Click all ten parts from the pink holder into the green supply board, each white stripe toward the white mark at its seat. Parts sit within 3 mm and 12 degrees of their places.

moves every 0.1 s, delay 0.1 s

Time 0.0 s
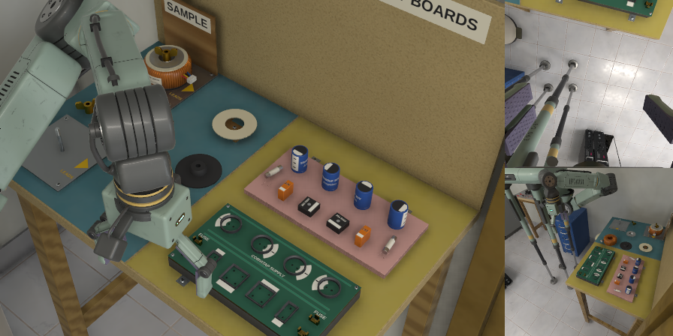C546 R472688387500600500589500454120e440653468

hold
B500497500
B500491500
B500482500
B500473500
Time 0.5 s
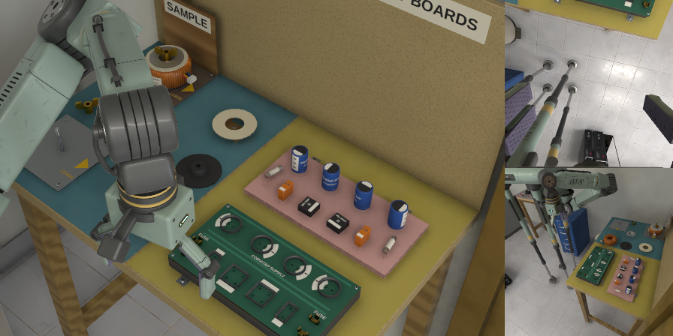C546 R476688385500600500589500454120e443653466

B500467500
B500464500
B500464500
B500467500
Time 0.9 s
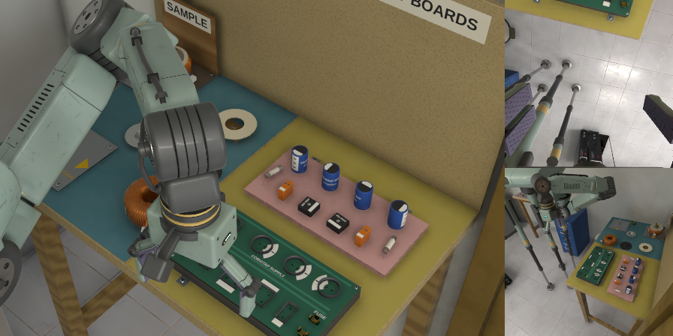C546 R488688379500600500589500454120e456653459

B500472500
B500481500
B500489500
hold
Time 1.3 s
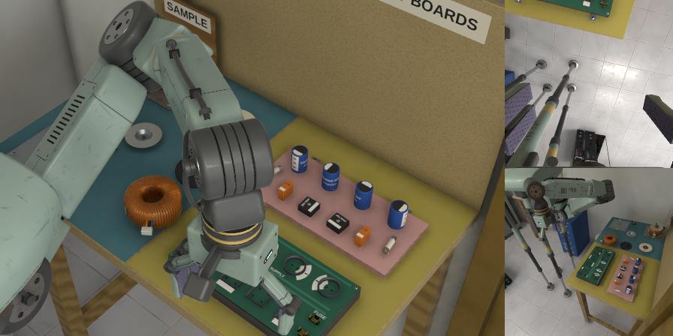C546 R496688375500600500589500454120e465653455

hold
hold
hold
hold
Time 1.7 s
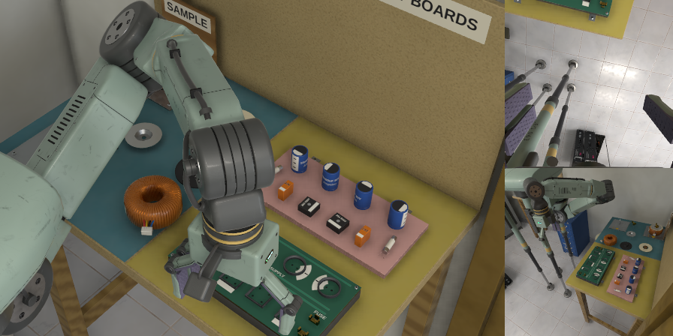C546 R496688375500600500589500454120e464653455

R503498508500504500460
R506497518500510500460
R510498531500517500460
R513500542500523500460e485519520
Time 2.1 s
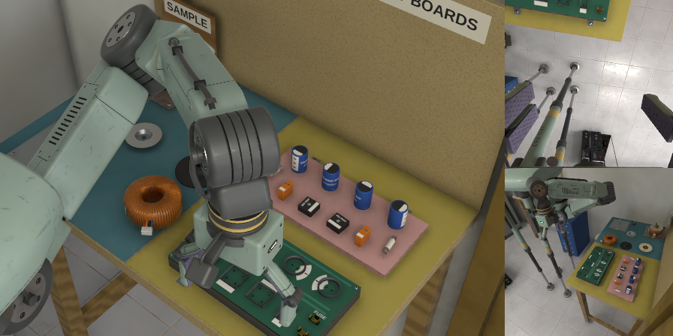C546 R499687384500600500579500438106e464659459

R515502548500527500460e475512521
R516503551501528500460e469504519
R517505550501528500460e467499516
R517507551501528500460e465495513
